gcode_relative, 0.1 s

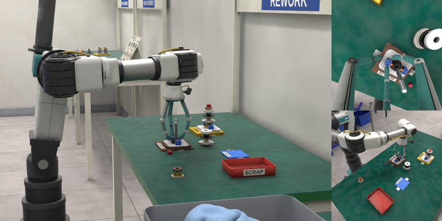R 513 223 31, 0 0 -100, -2 -100 0, 36, tips 0 -24 199, 21 12 199, -21 12 199. Camera -47 -1779 533, 25 95 -19, 97 -26 0

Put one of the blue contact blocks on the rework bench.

G91 G1 X0.0 Y0.0 Z0.0 A0.0 B0.0 C0.0 S33.1
M100 (thumb) 0.0 1.4 1.0
M100 (index) -2.1 -1.4 1.1
M100 (middle) 1.5 -0.4 1.1
